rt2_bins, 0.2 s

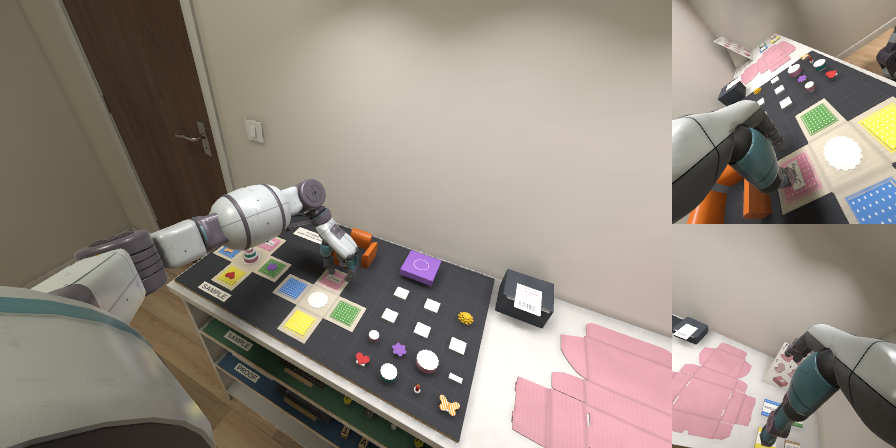R 631 -441 534, 0 0 -100, 100 0 0, 119, tips 21 -14 152, 30 130 154, 6 130 155. L 646 455 54, 0 0 -100, -18 98 0, 18, tips 21 -32 153, 23 -86 155, 8 -54 93. Base. Head 39 37. Camera 141 55 723, 62 51 -60, 63 -77 0

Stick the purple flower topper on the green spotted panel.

0 128 128 128 128 128 128 0 128 128 128 128 128 128 128 128 128 128 128 128 128 128 128 130 128 150 129 127 107 128 128 128 128 128 128 128 128 128
